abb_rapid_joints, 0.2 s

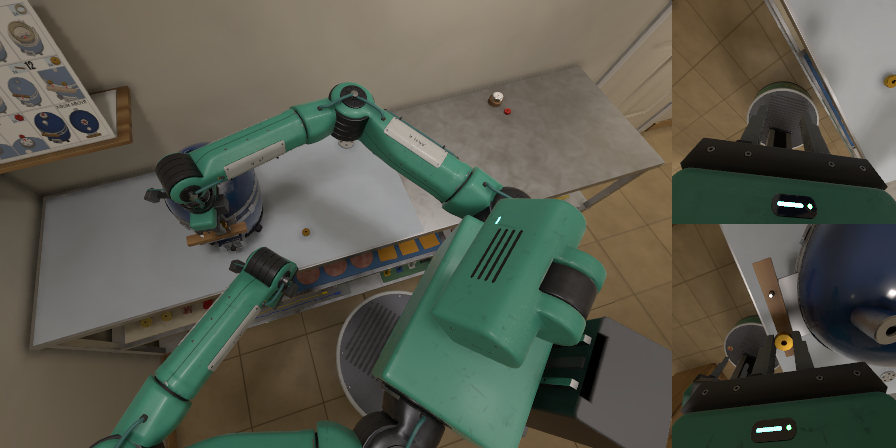R joints 102 5 -88 72 -80 96 -154, 623 72 243, 1 0 -100, 67 -74 0, 23. L joints 98 37 -99 127 -87 83 -85, 427 110 120, 1 1 -100, 10 -99 -1, 46. Torso joints 579. Base. Camera 209 183 940, 23 -34 -91, -84 -54 -1
T_ROB_R: MoveAbsJ [101.6,4.8,-87.9,72.2,-80.4,96.1,-154.1], vmax, fine, tool0;
T_ROB_R: g_MoveTo 23.2;
T_ROB_L: MoveAbsJ [98.4,37.0,-98.8,127.3,-87.4,83.4,-84.6], vmax, fine, tool0;
T_ROB_L: g_MoveTo 46.1;
Set_torso [578.5];
Set_base [0.0,0.0,0.0];

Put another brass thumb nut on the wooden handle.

T_ROB_R: MoveAbsJ [101.2,6.3,-87.8,74.8,-80.2,95.7,-153.0], vmax, fine, tool0;
T_ROB_R: g_MoveTo 0.0;
